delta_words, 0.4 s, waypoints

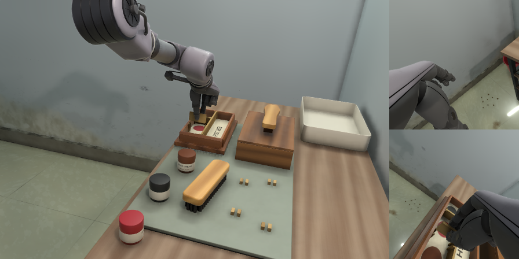R 36 390 952, 0 100 7, 27 -7 96, 0, tips 15 39 124, 21 53 126, 5 53 125, -12 43 55, -28 40 51. L -196 261 1294, 0 100 0, -35 0 -94, 96, tips 15 12 123, 26 -105 124, 5 -106 125, -16 -106 122, -40 -102 103. Base. Camera 479, 3 42 91, 100 -7 0

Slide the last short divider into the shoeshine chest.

R right 1 down 4 near 1 tipright 2t502519493i499488495m500492496r500500500l500500500 L right 0 B500500500
